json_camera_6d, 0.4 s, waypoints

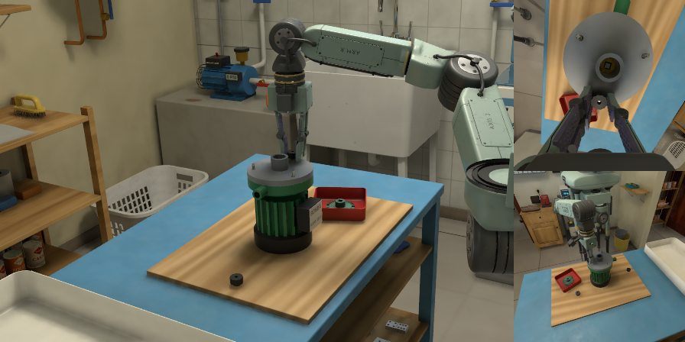R 77 -46 1387, 6 93 37, -95 -7 32, 23. Base. Camera 676, -6 -93 -37
{"arm": {"position": [0.077, -0.046, 1.387], "rotation": [-0.320, 0.365, -0.874, -0.946, -0.068, 0.318], "gripper": 0.023}, "base": [0.000, 0.000, 0.000]}

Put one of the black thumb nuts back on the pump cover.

{"arm": {"position": [0.076, -0.045, 1.388], "rotation": [-0.885, 0.217, -0.411, -0.461, -0.301, 0.835], "gripper": 0.035}, "base": [0.000, 0.000, 0.000]}
